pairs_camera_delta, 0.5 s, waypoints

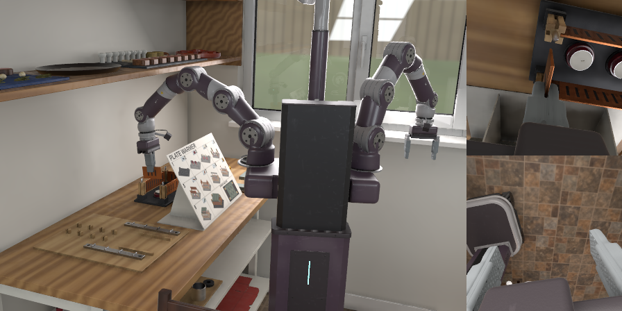R 739 1 1923, -2 97 26, 100 4 -8, 94. L -333 54 1971, 8 97 21, 38 -23 90, 2. Base. Camera 717, 2 -97 -26

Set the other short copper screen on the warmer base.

R: position x=+0 y=+0 z=+0 rotation rx=+0.0 ry=+0.0 rz=+0.1 | L: position x=+0 y=+9 z=+4 rotation rx=-0.1 ry=+0.1 rz=-0.2 grip=-2 | base forward=+0 left=+0 turn_left=+0.0
